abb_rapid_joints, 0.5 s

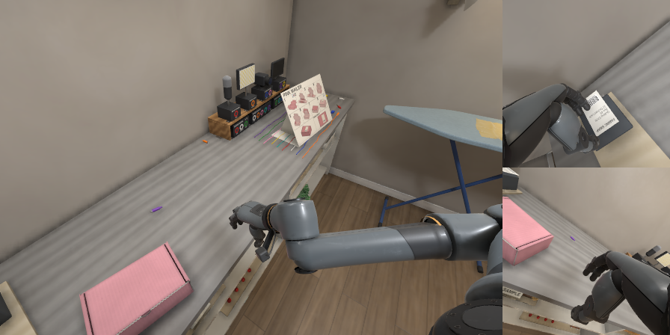R joints 30 75 -64 140 16 -51 64, 453 -110 953, 11 6 -99, 88 46 13, 63, tips 17 7 123, 27 87 124, 6 86 125, -16 87 121. L joints 31 102 -52 90 92 -55 42, 480 612 986, -26 -22 -94, -74 -58 34, 51, tips 16 -13 123, 27 -81 125, 6 -81 125, -16 -81 121. Torso joints 711. Base. Camera 131 -25 1475, 73 -22 -65, -29 -96 0
T_ROB_R: MoveAbsJ [29.7,74.9,-63.8,139.8,15.6,-50.7,63.9], vmax, fine, tool0;
T_ROB_R: g_MoveTo 62.9;
T_ROB_R: Set_thumb [16.7,7.0,123.4];
T_ROB_R: Set_index [27.2,86.7,124.2];
T_ROB_R: Set_middle [5.6,86.2,124.6];
T_ROB_R: Set_ring [-16.1,86.6,120.9];
T_ROB_L: MoveAbsJ [31.1,101.9,-52.3,90.1,91.9,-54.9,41.7], vmax, fine, tool0;
T_ROB_L: g_MoveTo 51.3;
T_ROB_L: Set_thumb [16.2,-13.0,123.3];
T_ROB_L: Set_index [26.6,-80.8,125.0];
T_ROB_L: Set_middle [5.6,-80.7,124.7];
T_ROB_L: Set_ring [-15.6,-81.1,120.9];
Set_torso [711.3];
Set_base [0.0,0.0,0.0];

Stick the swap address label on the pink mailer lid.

T_ROB_R: MoveAbsJ [29.6,75.0,-63.8,139.8,15.5,-50.6,63.9], vmax, fine, tool0;
T_ROB_R: g_MoveTo 62.4;
T_ROB_R: Set_thumb [16.5,6.6,123.4];
T_ROB_R: Set_index [27.6,87.1,124.2];
T_ROB_R: Set_middle [5.6,86.0,124.5];
T_ROB_R: Set_ring [-16.6,87.1,121.0];
T_ROB_L: MoveAbsJ [40.4,83.4,-52.0,65.1,87.3,-64.1,30.7], vmax, fine, tool0;
T_ROB_L: g_MoveTo 51.2;
T_ROB_L: Set_thumb [16.3,-12.8,123.3];
T_ROB_L: Set_index [27.1,-81.0,125.0];
T_ROB_L: Set_middle [5.6,-80.8,124.7];
T_ROB_L: Set_ring [-16.1,-81.2,121.0];
